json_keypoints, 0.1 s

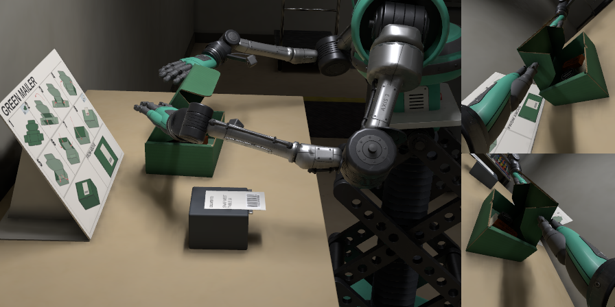R 555 -53 874, 35 42 -84, 26 82 51, 30, tips 56 103 74, 26 144 96, 4 153 102, -18 147 96, -40 122 86. L 534 269 872, 41 -34 -85, -40 77 -50, 29, tips 57 -104 74, 26 -145 95, 4 -151 106, -18 -145 97, -40 -123 85. Base. Camera 172 1639 1446, 14 -91 -39, -99 -16 2
{"right": {"points": [513.2, -103.1, 975.1, 548.6, -73.8, 861.5, 561.9, -32.8, 887.3], "thumb": [56.5, 103.1, 74.3], "index": [26.1, 143.8, 96.2], "middle": [4.0, 153.0, 101.9], "ring": [-18.1, 146.7, 95.6], "little": [-40.0, 122.5, 85.5]}, "left": {"points": [485.4, 310.1, 973.9, 524.2, 288.3, 859.8, 543.8, 250.5, 884.2], "thumb": [56.7, -103.7, 73.9], "index": [25.8, -145.1, 95.2], "middle": [4.0, -150.6, 105.7], "ring": [-17.8, -144.6, 97.2], "little": [-40.3, -123.3, 84.6]}, "base": [0.0, 0.0, 0.000]}

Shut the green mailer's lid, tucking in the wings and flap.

{"right": {"points": [499.5, -103.4, 959.2, 540.8, -74.4, 847.5, 552.8, -33.1, 874.1], "thumb": [59.1, 102.4, 74.2], "index": [27.5, 143.0, 97.1], "middle": [3.9, 153.0, 101.8], "ring": [-18.1, 147.0, 95.6], "little": [-39.8, 122.4, 84.9]}, "left": {"points": [471.6, 308.8, 957.9, 516.5, 287.3, 846.1, 534.3, 249.9, 870.9], "thumb": [55.5, -104.4, 73.5], "index": [27.4, -143.7, 96.7], "middle": [4.0, -153.5, 101.5], "ring": [-17.6, -144.7, 97.0], "little": [-40.3, -123.0, 84.0]}}
